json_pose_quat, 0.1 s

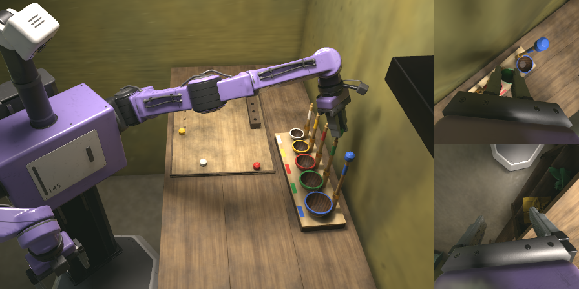R 355 -161 182, 0 0 -100, 0 100 0, 94. L 560 642 287, 41 2 -91, 4 -100 0, 25. Base. Camera 930 -194 1058, -52 49 -70, 68 73 0
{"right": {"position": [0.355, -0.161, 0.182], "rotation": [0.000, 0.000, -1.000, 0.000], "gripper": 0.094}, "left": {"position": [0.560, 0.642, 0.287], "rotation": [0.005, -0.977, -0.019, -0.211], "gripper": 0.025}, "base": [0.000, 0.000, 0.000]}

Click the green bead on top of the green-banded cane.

{"left": {"position": [0.560, 0.642, 0.281], "gripper": 0.001}}
